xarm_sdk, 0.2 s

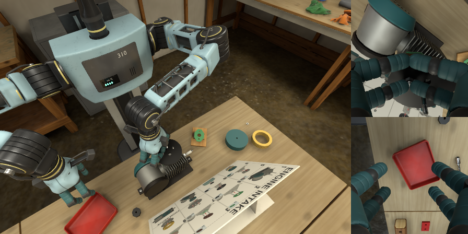R 411 -264 216, 0 0 -100, 100 0 0, 54, tips 18 -35 131, 19 35 131, -19 34 131, -19 -35 131. L 430 -27 178, 0 0 -100, -58 82 0, 0, tips 19 6 108, 19 -7 108, -19 -8 109, -19 8 109. Base. Camera 706 -87 723, -54 28 -79, 54 84 -7
right.set_servo_cartesian([410.8, -264.2, 216.1, 179.8, -0.3, 90.1])
right.set_gripper_position(408)
right.move_thumb(18.4, -34.9, 131.0)
right.move_index(18.6, 34.9, 131.1)
right.move_middle(-18.6, 34.5, 131.2)
right.move_ring(-18.6, -34.7, 131.1)
left.set_servo_cartesian([430.2, -27.1, 178.3, 179.8, -0.1, -144.7])
left.set_gripper_position(0)
left.move_thumb(18.6, 6.5, 107.8)
left.move_index(18.6, -6.8, 108.0)
left.move_middle(-18.6, -8.2, 109.1)
left.move_ring(-18.6, 8.4, 108.8)
base.move(0.0, 0.0, 0.0)

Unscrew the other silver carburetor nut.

right.set_servo_cartesian([410.9, -264.3, 216.1, 179.8, -0.3, 90.1])
right.set_gripper_position(410)
right.move_thumb(18.3, -35.1, 131.0)
right.move_index(18.6, 35.3, 131.2)
right.move_middle(-18.6, 34.9, 131.2)
right.move_ring(-18.6, -35.1, 131.2)
left.set_servo_cartesian([439.5, -33.3, 177.8, 179.7, 0.0, -109.7])
left.move_thumb(18.6, 4.6, 107.4)
left.move_index(18.6, -3.4, 106.1)
left.move_middle(-18.6, -2.7, 106.6)
left.move_ring(-18.6, 3.4, 106.3)
